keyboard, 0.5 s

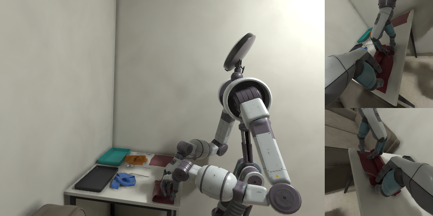R 94 684 1325, -2 100 -2, -79 -3 -61, 8, tips 22 46 152, 30 73 154, 6 75 154. L 80 674 1177, -5 100 7, 56 9 -83, 22, tips 22 -37 153, 30 -80 155, 6 -80 155. Base. Camera 704, 1 14 99, 100 -6 0

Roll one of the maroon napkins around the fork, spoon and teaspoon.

R> z3 L> d4 s9 z8 thumb 0 4 0 index 0 -4 0 middle 0 -4 0
